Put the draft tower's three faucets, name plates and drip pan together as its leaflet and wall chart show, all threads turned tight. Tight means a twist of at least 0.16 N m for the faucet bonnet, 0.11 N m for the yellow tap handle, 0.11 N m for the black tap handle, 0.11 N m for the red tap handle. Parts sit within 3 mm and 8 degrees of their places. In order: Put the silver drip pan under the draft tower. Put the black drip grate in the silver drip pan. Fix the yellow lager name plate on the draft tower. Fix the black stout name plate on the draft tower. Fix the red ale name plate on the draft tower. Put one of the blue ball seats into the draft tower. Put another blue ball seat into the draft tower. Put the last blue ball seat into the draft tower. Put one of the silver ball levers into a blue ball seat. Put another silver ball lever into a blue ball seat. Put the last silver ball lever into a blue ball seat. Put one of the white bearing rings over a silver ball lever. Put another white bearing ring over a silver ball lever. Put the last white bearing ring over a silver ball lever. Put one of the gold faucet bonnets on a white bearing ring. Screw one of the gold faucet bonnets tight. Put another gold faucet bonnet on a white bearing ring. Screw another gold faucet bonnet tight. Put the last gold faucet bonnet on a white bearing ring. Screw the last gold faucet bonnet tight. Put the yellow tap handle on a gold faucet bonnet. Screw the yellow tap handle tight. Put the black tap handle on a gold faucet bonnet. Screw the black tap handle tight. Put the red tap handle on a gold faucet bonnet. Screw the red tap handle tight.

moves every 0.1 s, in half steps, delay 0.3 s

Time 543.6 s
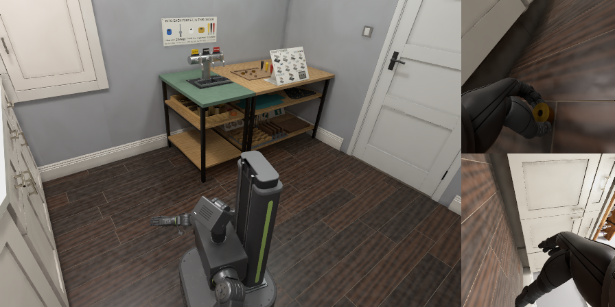C533 R405833545435561546424453454081t513490603i518589604m503590605r489590602l476588586e525805537 L409872344500600500597500476029t512483604i521441606m506441605r492465548l481465543e498799331

L500490500
hold
hold
hold
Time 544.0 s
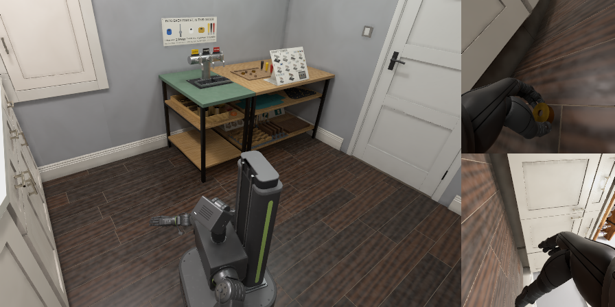C533 R405833545435561546424453454081t513490603i518589604m503590605r489590602l476588586e525805537 L409867344500600500597500476029t512483604i521441606m506441605r492465547l481465543e500796329

L497472503500496500500e500484492
L494446508500490500500
L490416513499484501500
L489402514500480500500
L489392514500478500500
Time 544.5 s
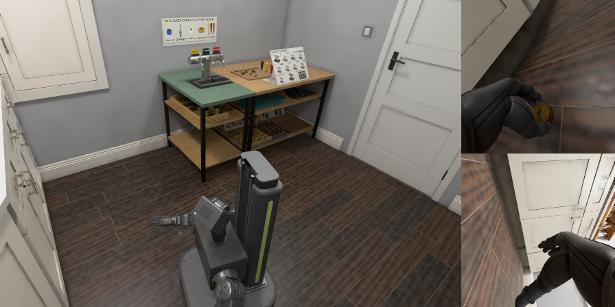C533 R405832545435561546424453454081t513490603i518589604m503590605r489590602l476588586e525805537 L409865344500600500597500477029t512483604i521441606m506441605r492465547l481465543e500796329

L489388514500478500500
L487388516500478500500
L487388516500478500500
L487388516500478500500
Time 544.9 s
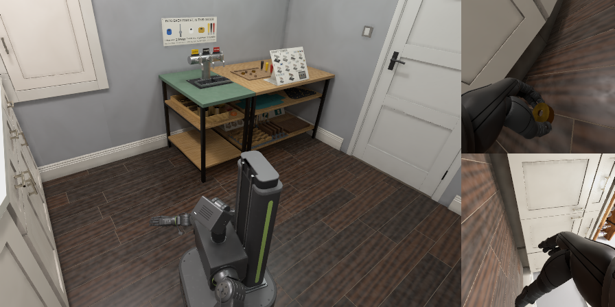C533 R405833545435561546424453454081t513490603i518589604m503590605r489590602l476588586e525805537 L407849347500600500599500488029t512483604i521441606m506441605r492465547l481465543e501791326

L489388517500478500500
L489392517500480500500e473466496
L490396516500480500500
L490408513500482500500
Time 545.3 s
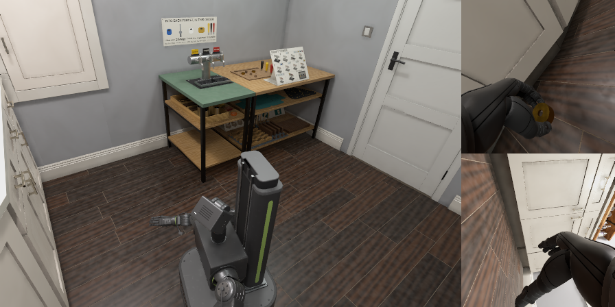C533 R405833545435561546424453454081t513490603i518589604m503590605r489590602l476588586e525805537 L405830349500600500600500502029t512483604i521441606m506441605r492465547l481465543e499786325

L491420511500486500500e473466499
L493436510500488500500e477462497
L496450507500492500500e480458497
L499470504500494500500t503483496r500499499e487472499
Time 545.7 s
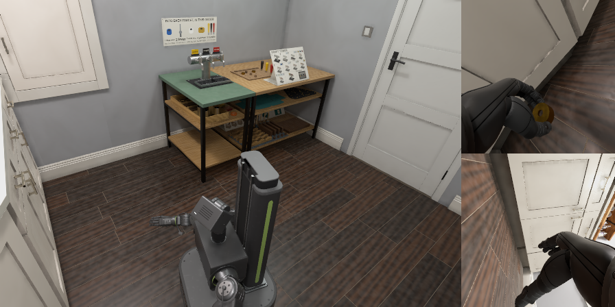C533 R405833545435561546424453454081t513490603i518589604m503590605r489590602l476588586e525805537 L403812352500600500599500514029t512483604i521441606m506441605r492465547l481465543e494780324

Le496484499
hold
L500496500
hold
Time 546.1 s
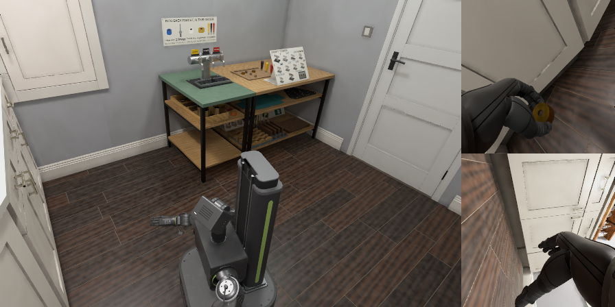C533 R405833545435561546424453454081t513490603i518589604m503590605r489590602l476588586e525805537 L402805353500600500598500518029t513483604i521441606m506441605r492465547l481465543e492775324

hold
R500498500
R500492500 L500492500
R500486500e500488500 L500486500e499488501
R500478500e500478500 L500476500e499478501
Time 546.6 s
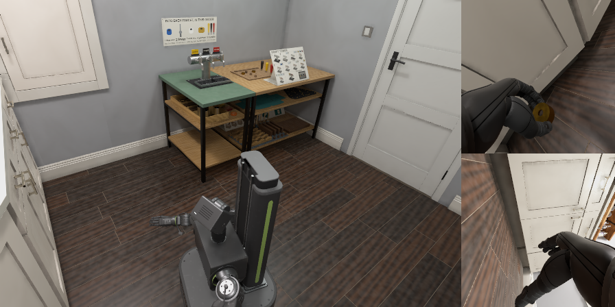C533 R405833545435561546424453454081t513490603i518589604m503590605r489590602l476588586e525805537 L402805353500600500598500518029t513483604i521441606m506441605r492464547l481465543e492774323

R501470501e500468497 L501468501e500468500
R501462501e500462500 L501460501e500460500
R500454500e500454500 L501452501e500454500
R500446500e500448503 L500446500e499448501
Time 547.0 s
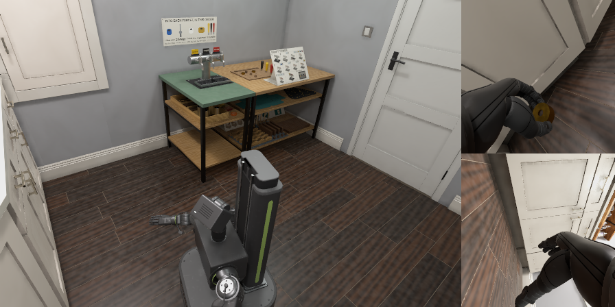C533 R405830545435561546424453454081t513490603i518589604m503590605r489590602l476588586e525803537 L402803353500600500598500518029t513483604i521441606m506441605r492464547l481465543e492772324

R500438500e500442503 L500438500e497444500
R500434500e501440504 L500434500e497442500
R500436500e500442503 L500436500e497442500
R500444500e500446500 L500442500e500444500
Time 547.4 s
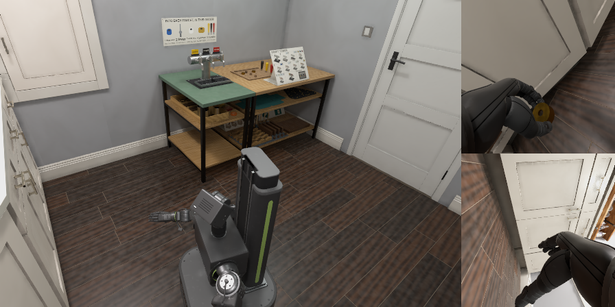C533 R405821545435561546424453454081t513490603i518589604m503590605r489590602l476588586e525793537 L402793353500600500598500518029t513483604i521441606m506441605r492464547l481465543e491763324

R501444501e500446500 L503444500e500444500
R503444500e500446500 L503444500t501483496r500499500e500446500
R503448500e500448500 L501446501e500448500
R500450500e500450500 L500448500e499450501
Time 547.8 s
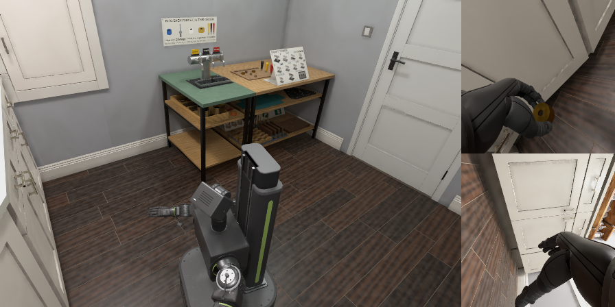C533 R405810545435561546424453454081t513490603i518589604m503590605r489590602l476588586e525784538 L402783353500600500598500518029t513483604i521441606m506441605r492464547l481465543e491753323

R500450500e499450499 L500448500e499450501
R500446500e500448500 L500444500e499446501
R500446500e500448500 L501446501e500446500
R500448500e500448500 L501446501e500448500
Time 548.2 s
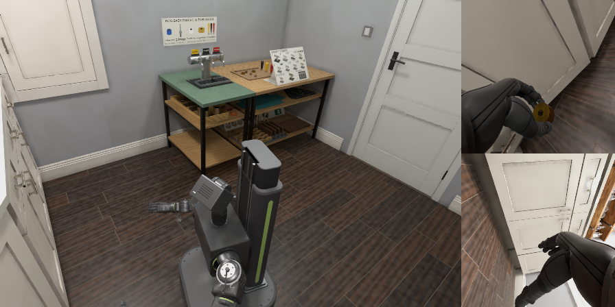C533 R405803545435561546424453454081t513490603i518589604m503590605r489590602l476588586e525777538 L402775353500600500598500518029t513483604i521441606m506441605r492464547l481465543e491746323

R500448500e500448500 L503448500e500448500
R500446500e500446500 L501444499e500448500
R501446501e501446499 L500446500e500446500
R501442501e500444500 L500442500e497444500
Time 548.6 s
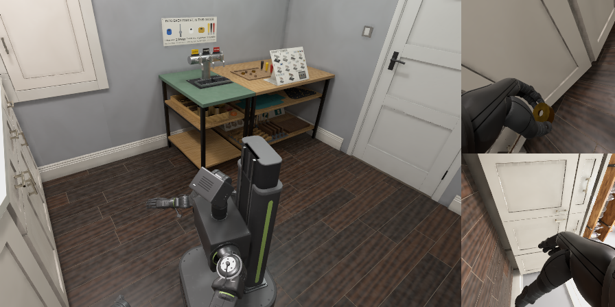C533 R405794545435561546424453454081t513490603i518589604m503590605r489590602l476588586e525768538 L402766353500600500598500518029t513483604i521441606m506441605r492464547l481465543e491737323

R501444501e501446499 L501444501e499444501
R501446499e500446500 L501444501e500446500
R501448499e500448500 L501446501e500448500
R500450500e500450500 L500448500e500448500
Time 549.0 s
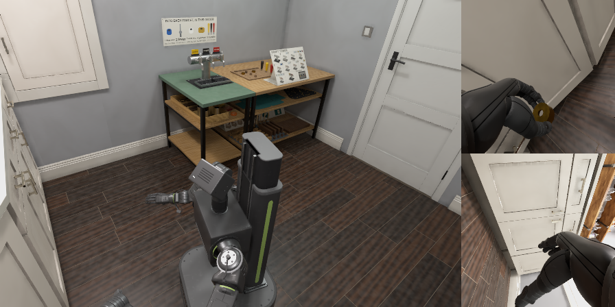C533 R405783545435561546424453454081t513490603i518589604m503590605r489590602l476588586e525757538 L402756353500600500598500518029t513483604i521441606m506441605r492464547l481465543e491726323

R500448500e500450500 L501448499e500448500
R501446501e500448500 L501446499e500448500
R501446501e500448500 L503446500e500448500
R501448501e500448500 L501446501e499448501
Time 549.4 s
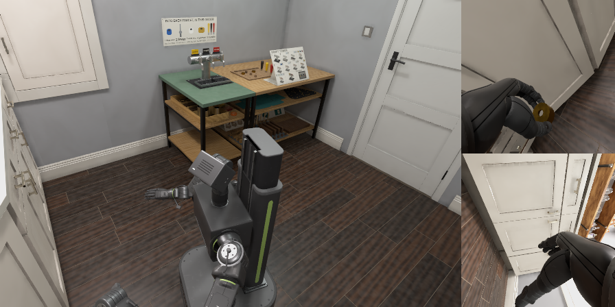C533 R405775545435561546424453454081t513490603i518589604m503590605r489590602l476588586e525748538 L402747353500600500598500518029t513483604i521441606m506441605r492464547l481465543e491717323

R500448500e500448500 L501446501e499448501
R500446500e500448500 L501444501e499446501
R501448499e501448499 L500446500e499448501
R503444500e500446500 L500444500e499446501
